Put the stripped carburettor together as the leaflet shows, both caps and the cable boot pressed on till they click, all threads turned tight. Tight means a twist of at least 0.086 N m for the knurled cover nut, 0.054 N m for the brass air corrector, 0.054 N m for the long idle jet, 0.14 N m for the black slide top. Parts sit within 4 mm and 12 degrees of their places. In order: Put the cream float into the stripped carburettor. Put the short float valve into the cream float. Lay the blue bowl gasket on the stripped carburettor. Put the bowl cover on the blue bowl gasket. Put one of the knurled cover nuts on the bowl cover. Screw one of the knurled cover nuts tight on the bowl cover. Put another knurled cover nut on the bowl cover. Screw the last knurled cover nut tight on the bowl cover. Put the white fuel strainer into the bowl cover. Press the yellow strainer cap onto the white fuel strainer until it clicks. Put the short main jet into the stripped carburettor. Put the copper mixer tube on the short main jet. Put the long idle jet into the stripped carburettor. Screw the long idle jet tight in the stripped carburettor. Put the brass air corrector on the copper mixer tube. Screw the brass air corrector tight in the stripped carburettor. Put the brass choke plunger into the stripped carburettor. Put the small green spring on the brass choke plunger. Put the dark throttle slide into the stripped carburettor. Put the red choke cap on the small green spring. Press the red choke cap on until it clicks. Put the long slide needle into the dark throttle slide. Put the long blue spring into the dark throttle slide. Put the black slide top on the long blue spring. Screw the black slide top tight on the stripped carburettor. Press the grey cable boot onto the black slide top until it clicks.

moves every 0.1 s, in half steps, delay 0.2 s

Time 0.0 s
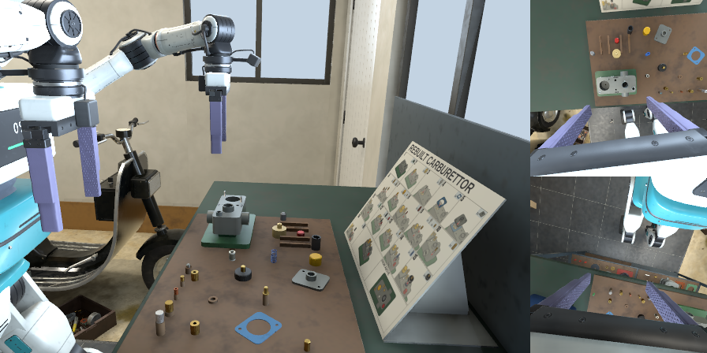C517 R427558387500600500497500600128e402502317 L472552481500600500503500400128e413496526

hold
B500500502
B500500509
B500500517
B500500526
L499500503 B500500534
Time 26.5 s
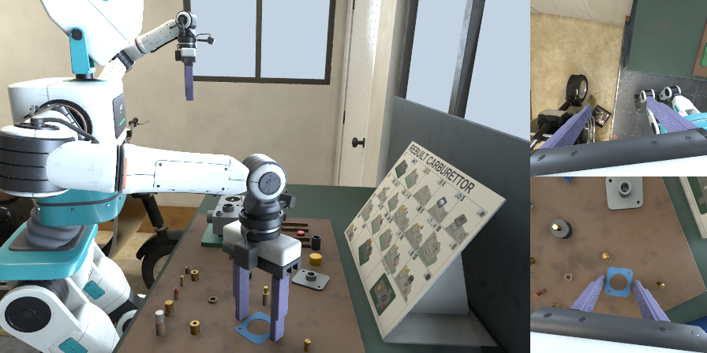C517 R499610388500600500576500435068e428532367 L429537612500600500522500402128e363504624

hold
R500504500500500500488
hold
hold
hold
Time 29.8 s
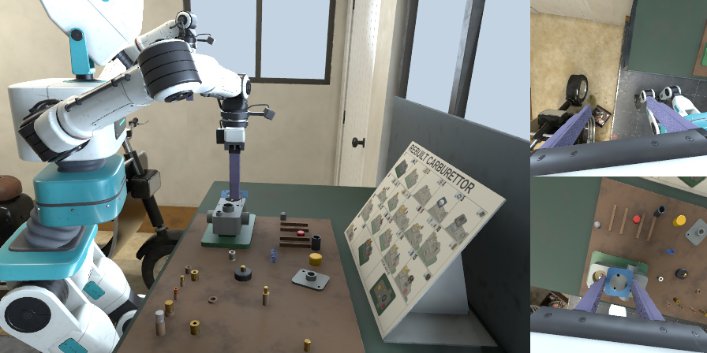C517 R480584487500600499501499400058e462505416 L429537612500600500522500402128e363504624

R496510523503506501500
R498504507
hold
hold
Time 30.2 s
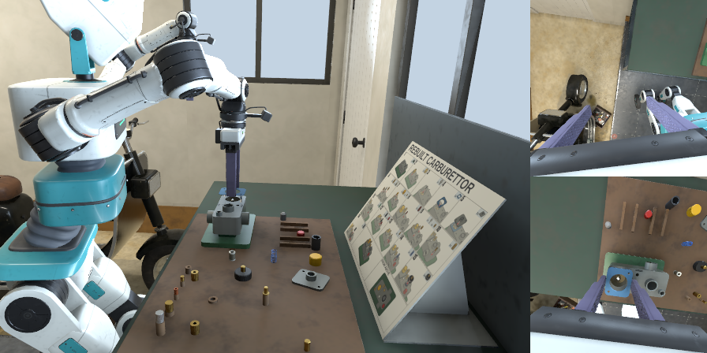C517 R479586494499600500494500400058e464505422 L429537612500600500522500402128e363504624

R502508499
R502516499
hold
hold
hold
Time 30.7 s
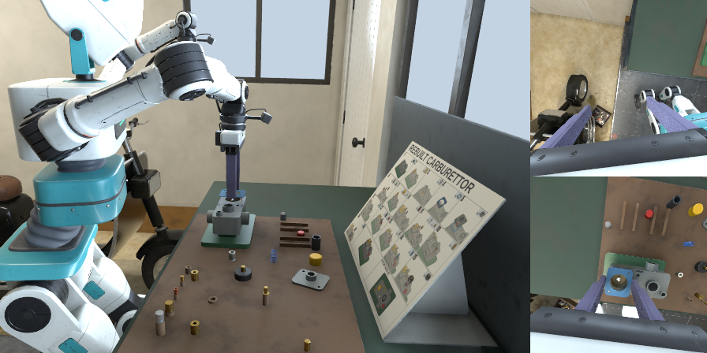C517 R479588494500600500495500400058e464506422 L429537612500600500522500402128e363504624

R502494499
R502488499
hold
hold
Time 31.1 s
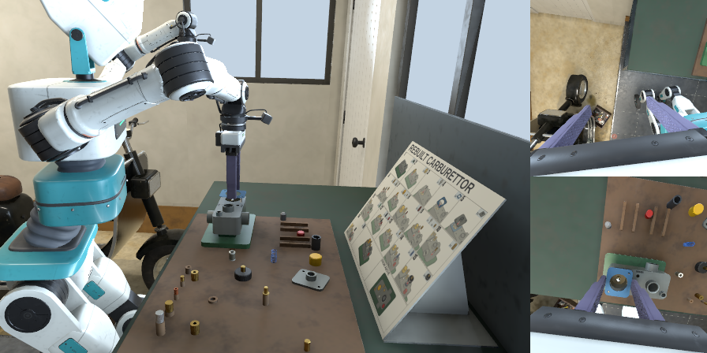C517 R479587494500600500495500400058e464506422 L429537612500600500522500402128e363504624

hold
R500506500
R498514501
hold
R500504500
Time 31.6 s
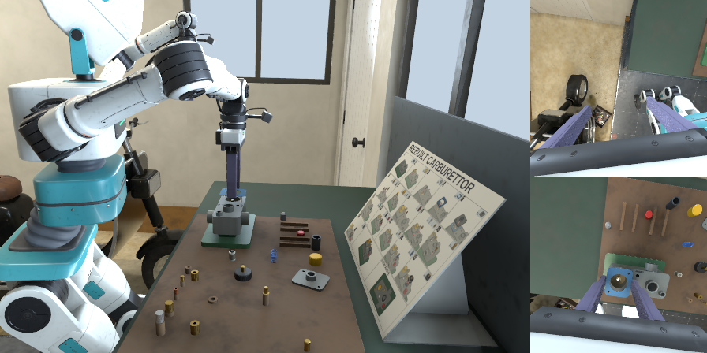C517 R479587494500600500495500400058e464506422 L429537612500600500522500402128e363504624

hold
hold
R500510500
R500516500
R500512500
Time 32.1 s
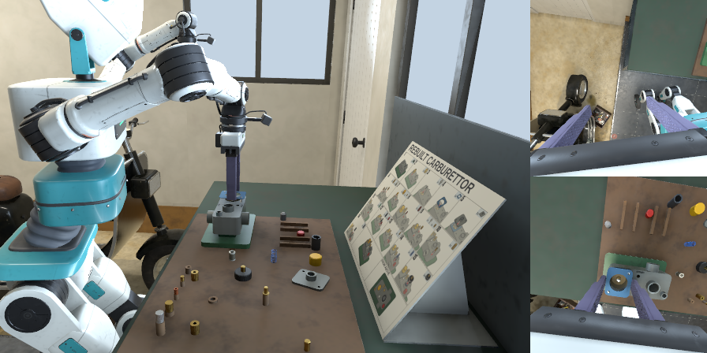C517 R479589494500600500495500400058e464507422 L429537612500600500522500402128e363504624

hold
hold
R500500500500500500508
hold
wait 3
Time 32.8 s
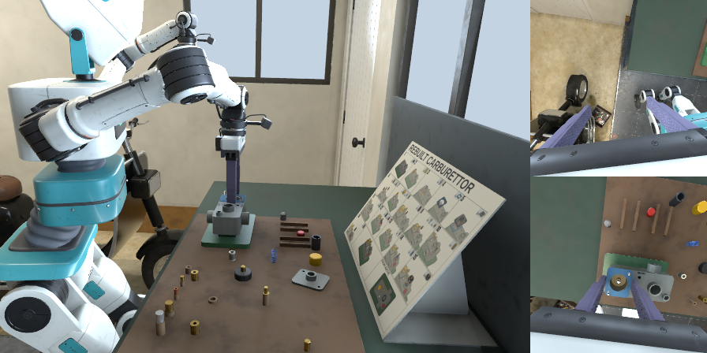C517 R479591494500600500495500400058e465507422 L429537612500600500522500402128e363504624

hold
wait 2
R500482500
R503464497500498500514
R515458477500486500500
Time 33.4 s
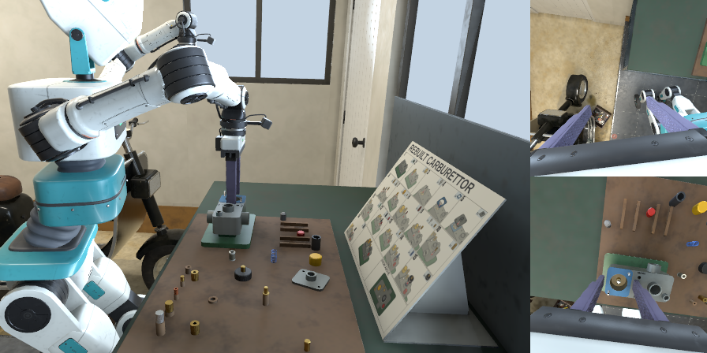C517 R479590494500600500495500400066e464507422 L429537612500600500522500402128e363504624

R530460456500474500500
R544478436500468500500
R550500425500464500500e489516444
R551514422500464500500e489520449
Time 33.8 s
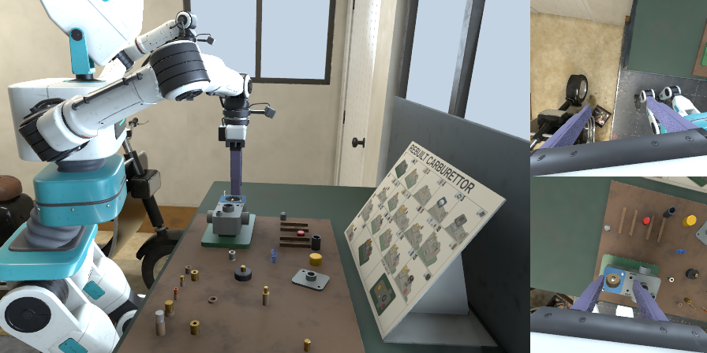C517 R484582487500600500508500400074e462507414 L429537612500600500522500402128e363504624

R554518423499466498500
R552522424499464498500
R552526424498464501500
R552528424498464501500
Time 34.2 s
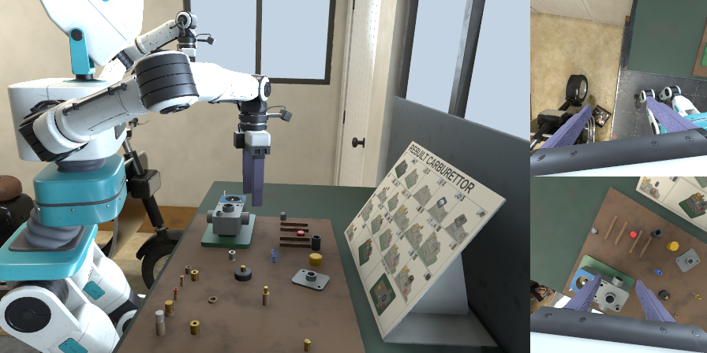C517 R496585470500600501535501406080e459512402 L429537612500600500522500402128e363504624

R550530425499464498500
R550530425499464498500
R550530425499464498500
R551532427499464498500e493518483
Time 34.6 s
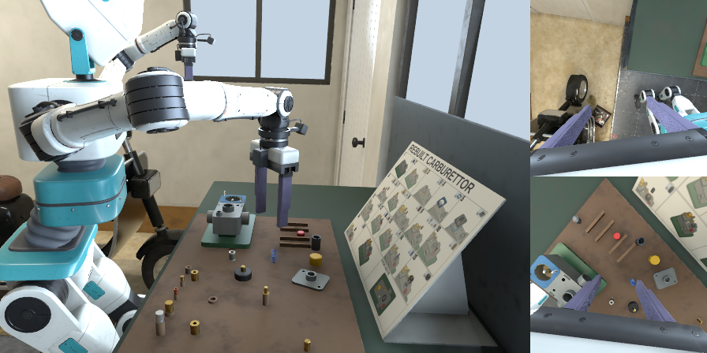C517 R507591453500600500560501420080e458519395 L429537612500600500522500402128e363504624

R551532427500466500500e499516492
R549532427500466500500
R547532432499466498500
R537526447499474498500
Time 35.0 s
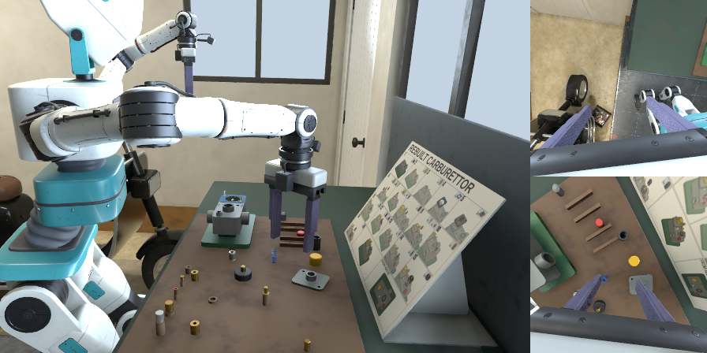C517 R518598436499600501579501439080e457524393 L429537612500600500522500402128e363504624

R525518465499482498500
R513508484
hold
hold
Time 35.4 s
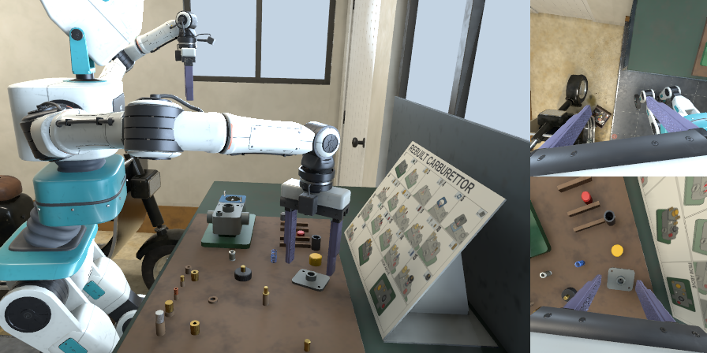C517 R525603426499600501589501454080e458527393 L429537612500600500522500402128e363504624

hold
hold
hold
R500514500
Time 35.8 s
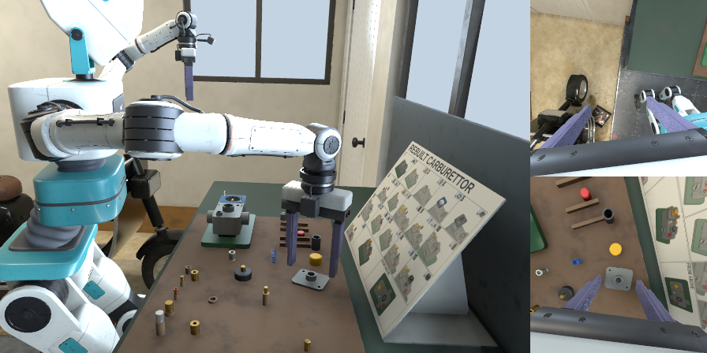C517 R525603426500600500589500454080e458527393 L429537612500600500522500402128e363504624

R500528500
R500530500
R500524500
R500514500
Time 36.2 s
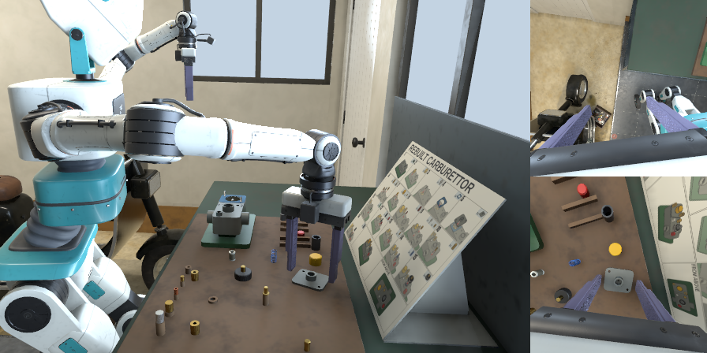C517 R525608426500600500589500454080e458528393 L429537612500600500522500402128e363504624

hold
hold
R500500500500498500493
hold
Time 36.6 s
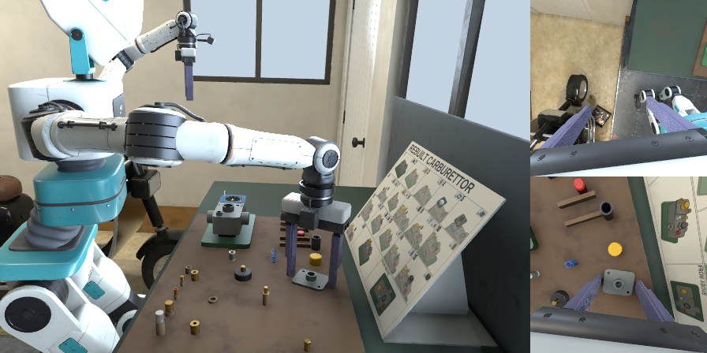C517 R525610426500600500589500454080e459529393 L429537612500600500522500402128e363504624

hold
hold
R500500500500500500493
hold
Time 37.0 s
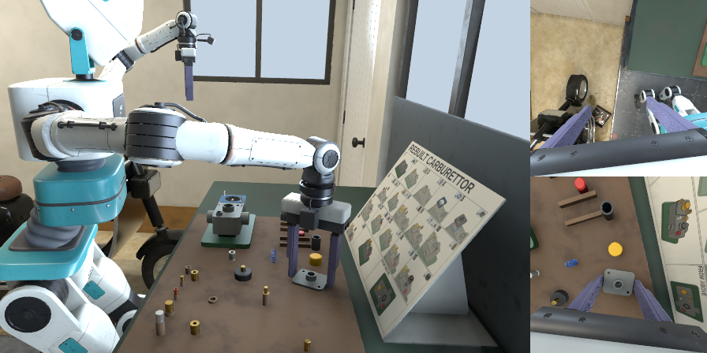C517 R525610426500600500589500454073e459529393 L429537612500600500522500402128e363504624

R500500500500500500493
hold
hold
R500500500500500500504
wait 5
R494476507500498500500
R488450518500494500500
R473438541500490500500
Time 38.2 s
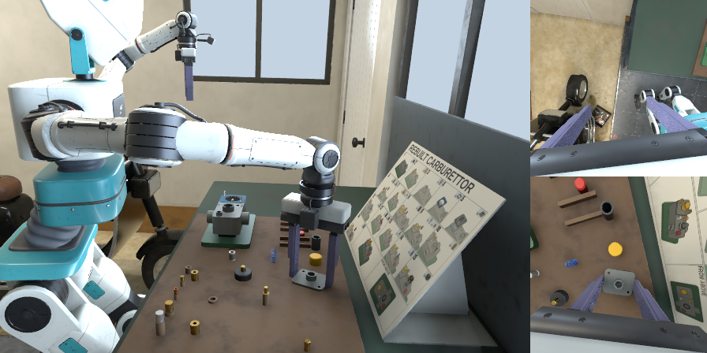C517 R525608426500600500589500455068e458528393 L429537612500600500522500402128e363504624

R458440562498488501500
R451446573498486501500e496466506
R447454579501486502500e501468513
R443462580501486502500
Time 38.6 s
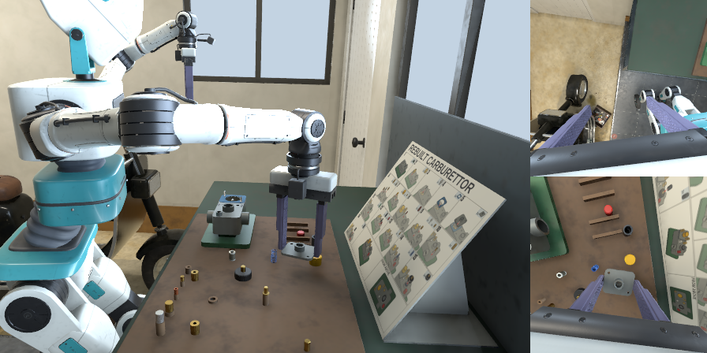C517 R517595438501600499593499463068e457522393 L429537612500600500522500402128e363504624

R444466582501486502500
R444470582501486502500
R442474583501486502500
R443476585503486501500
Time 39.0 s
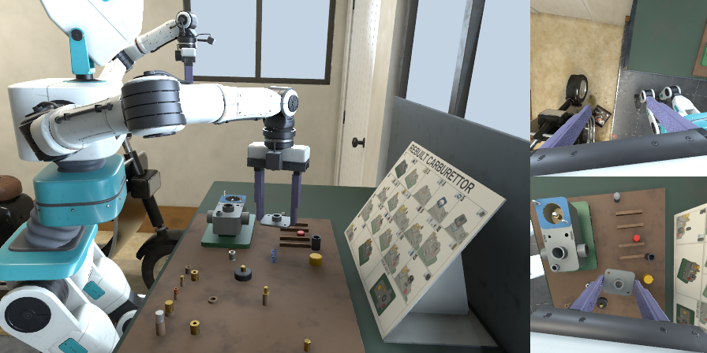C517 R504587457500600499596500474068e458517397 L429537612500600500522500402128e363504624

R442478587501486502500e515474544
R442484587500486500500e515474550
R441490585500486500500e514478552
R442496583503488501500
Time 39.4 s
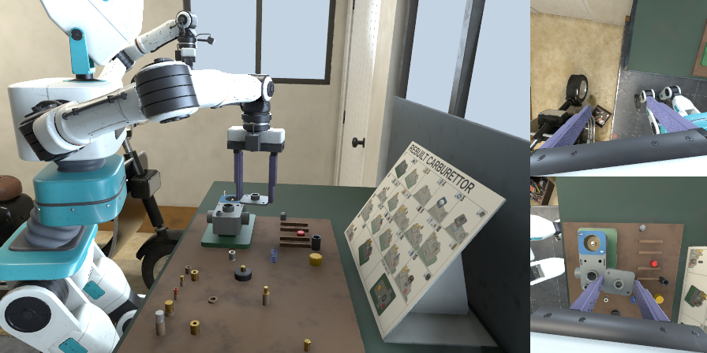C517 R491582476500600499599499484068e462512407 L429537612500600500522500402128e363504624

R447504579503488501500
R461518558501490502500
R478524532500492500500
R492516514
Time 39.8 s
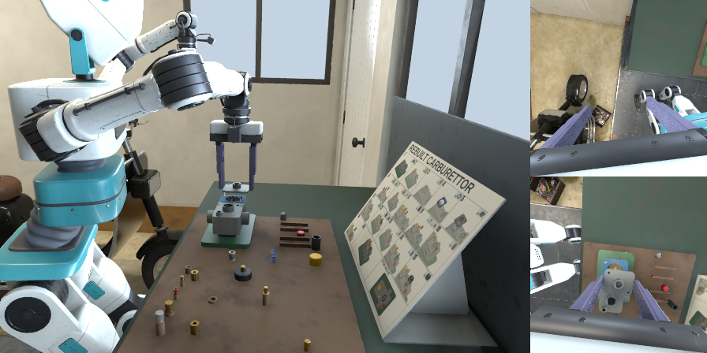C517 R480584492500600499600500493068e465510419 L429537612500600500522500402128e363504624

hold
R500500500
hold
R500500500
R499508498
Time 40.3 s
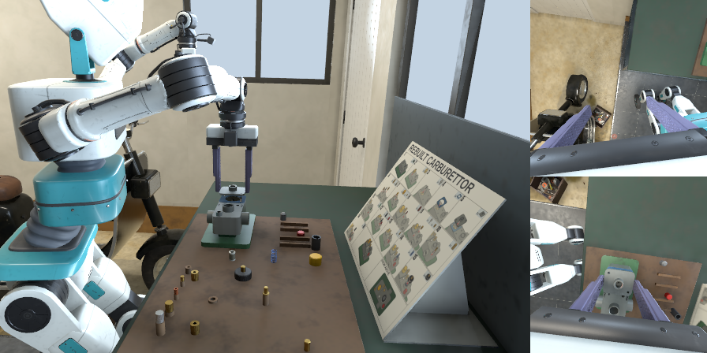C517 R479586494500600500600500495068e466511420 L429537612500600500522500402128e363504624

R499516498
R500514500
R500504500
hold
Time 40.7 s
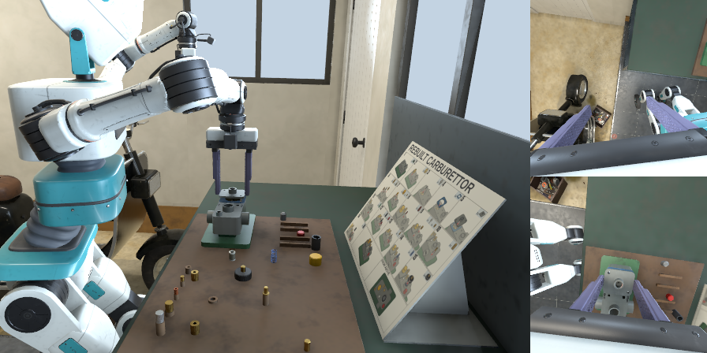C517 R479588494500600500600500495068e466512420 L429537612500600500522500402128e363504624

hold
R500508500
R500514500
R500510500
hold
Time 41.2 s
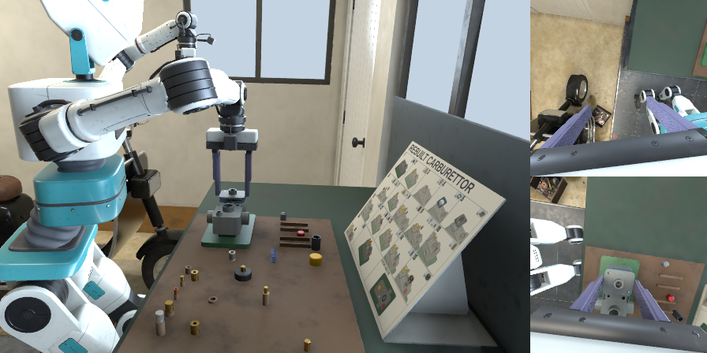C517 R479589494500600500600500495068e466512420 L429537612500600500522500402128e363504624

R500500500
hold
R500500500500500500510
R500500500500500500508
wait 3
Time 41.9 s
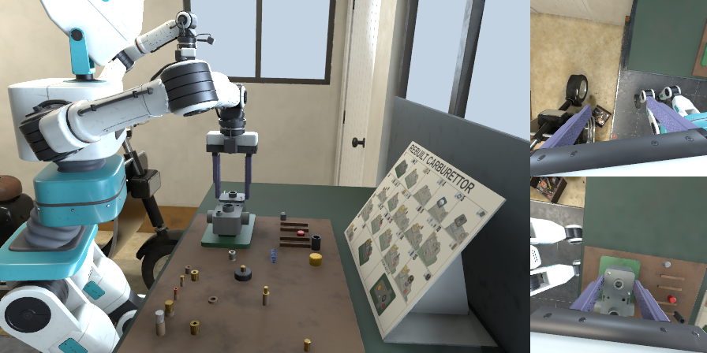C517 R479590494500600500600500495068e466513420 L429537612500600500522500402128e363504624

hold
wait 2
R500482500
R499464496500500500460
R495458470500500500460
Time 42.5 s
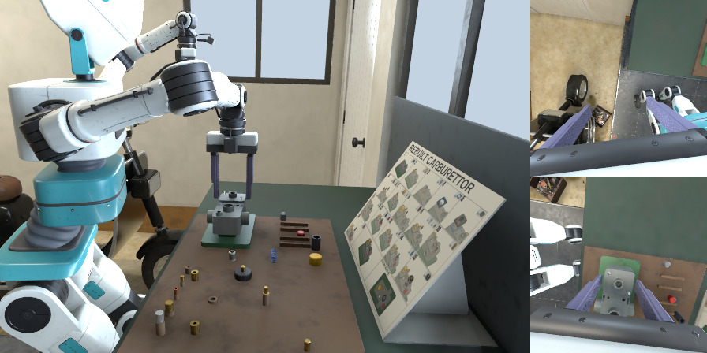C517 R479589494500600500600500495076e466512420 L429537612500600500522500402128e363504624

R489464440500498500460
R483478419e469492422
R481492407e463500416
R480502405499498503466
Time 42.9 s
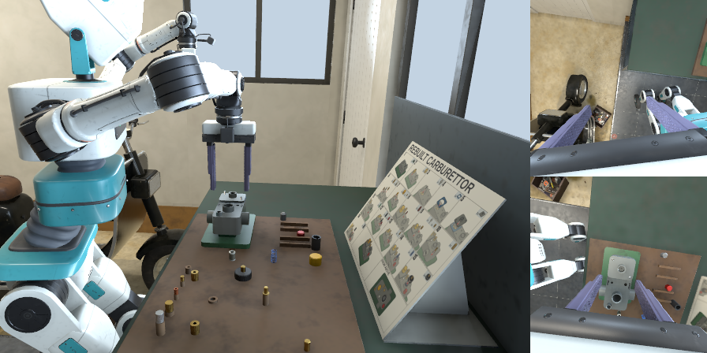C517 R477581482501600501600499496059e461509408 L429537612500600500522500402128e363504624

R481510402
R481516402498498501500
R482520404
R482522404498498501500
